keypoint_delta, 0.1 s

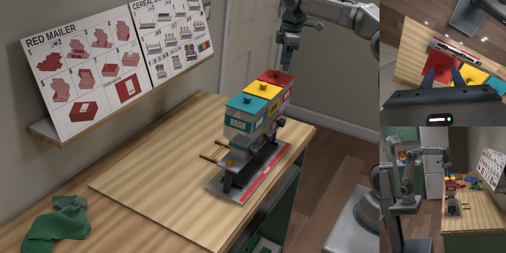R 349 571 1319, -2 100 0, -5 0 -100, 41. Base. Camera 967, 2 54 84, 100 -4 0

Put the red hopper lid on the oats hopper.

R538489474505500528502500472 B500500500
